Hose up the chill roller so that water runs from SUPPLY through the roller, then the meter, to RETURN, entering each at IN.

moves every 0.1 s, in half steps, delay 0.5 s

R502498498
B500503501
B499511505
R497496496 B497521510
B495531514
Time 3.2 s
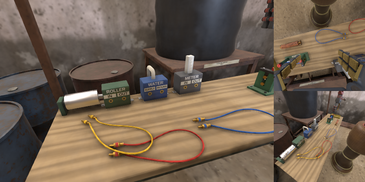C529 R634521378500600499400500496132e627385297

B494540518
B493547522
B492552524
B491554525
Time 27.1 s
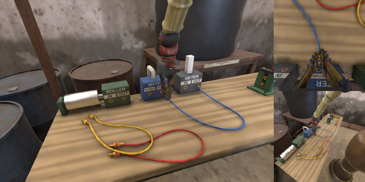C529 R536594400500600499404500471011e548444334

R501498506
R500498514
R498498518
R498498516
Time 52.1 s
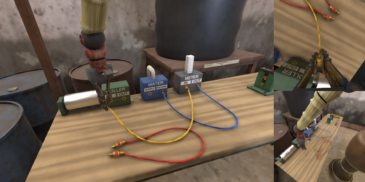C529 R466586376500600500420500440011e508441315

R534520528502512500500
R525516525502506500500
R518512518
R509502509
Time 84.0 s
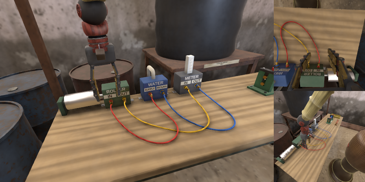C529 R471566365500600500405500470066e515420305

done
